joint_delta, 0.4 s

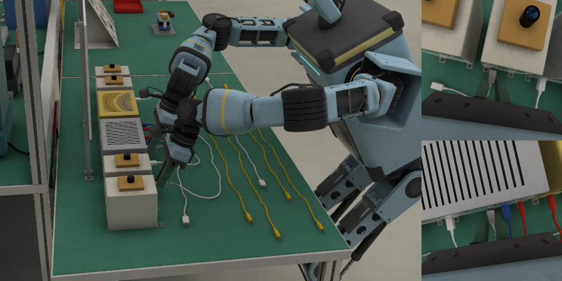R joints 124 4 -105 72 -105 69 -106, 637 15 51, 41 0 -91, -1 -100 0, 15. L joints 132 38 -116 93 -104 58 -118, 636 226 51, 41 1 -91, 1 -100 -1, 15. Torso joints 360. Base. Camera 815 1594 868, -20 -87 -45, -98 20 5

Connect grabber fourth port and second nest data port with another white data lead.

R490484499446494482469485 L490480498454495478490486 B499500500
